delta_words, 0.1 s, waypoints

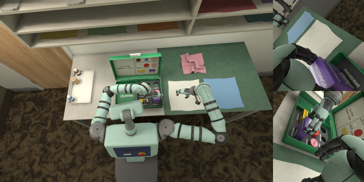R 267 1028 390, 0 100 0, -91 0 42, 48, tips 13 9 104, 18 69 106, 3 70 105. L 83 1103 403, 0 100 0, -100 0 -4, 57, tips 13 -6 104, 17 -75 105, 4 -75 105. Base. Camera 1209, -7 92 39, 100 7 0

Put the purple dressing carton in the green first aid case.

R left 1 up 1 tipaway 0 open 1t500500500i500500500m500500500 L left 1 down 1 ccw 1 close 15t501486500i500509500m500506499 B500499500
